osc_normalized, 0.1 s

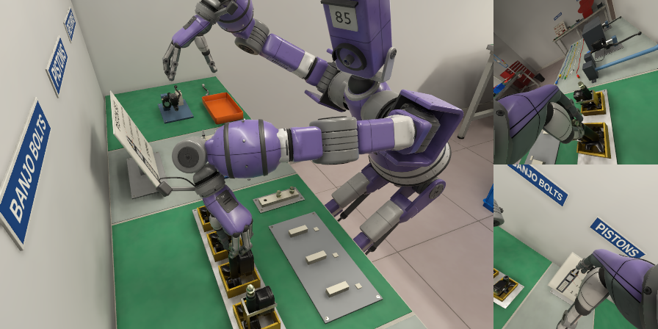R 586 -121 1182, 0 0 -100, 100 0 0, 96, tips 15 -12 123, 21 106 124, 4 106 125, -13 107 122. L 627 283 933, 0 0 -100, 48 -88 0, 9, tips 15 -33 125, 24 -57 126, 6 -58 125, -10 -41 66. Base. Camera 733 726 1491, -26 -76 -59, -94 35 -4

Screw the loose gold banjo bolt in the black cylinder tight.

[0.000, 0.000, 0.000, 0.000, 0.000, 0.000, -1.00, 0.000, 0.000, 0.000, 0.000, 0.000, 0.000, 0.000, 0.000, 0.000, 0.000, 0.000, 0.000, -0.002, 0.001, 0.001, 0.001, 0.000, -0.257, 1.00, 0.000, -0.037, -0.012, -0.001, 0.004, -0.007, 0.000, 0.016, -0.005, 0.000, 0.000, -0.008, 0.000, 0.000, 0.000]
